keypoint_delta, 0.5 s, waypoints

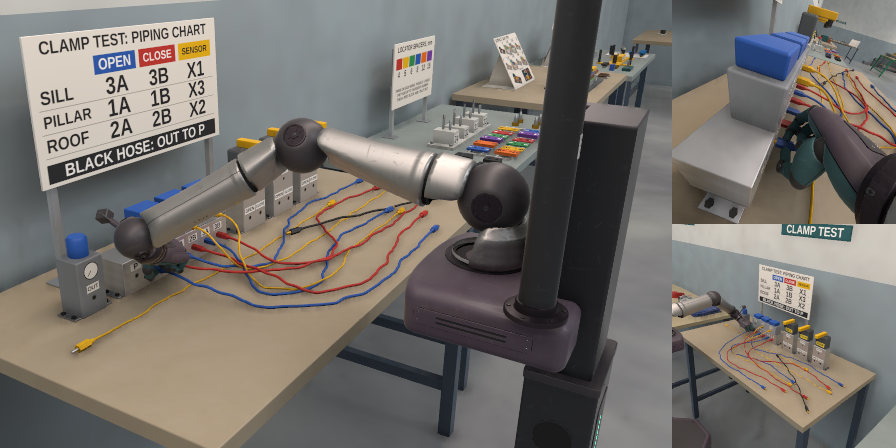R -372 645 1331, -28 89 36, 50 -19 85, 1, tips 15 36 105, 18 59 108, 6 45 63, -10 43 56, -22 42 50. Base. Camera 671, 1 37 93, 100 -2 0

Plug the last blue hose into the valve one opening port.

R489497496501499503496501496t506519488i505479485m500500500r500499500l500500500 B500500500
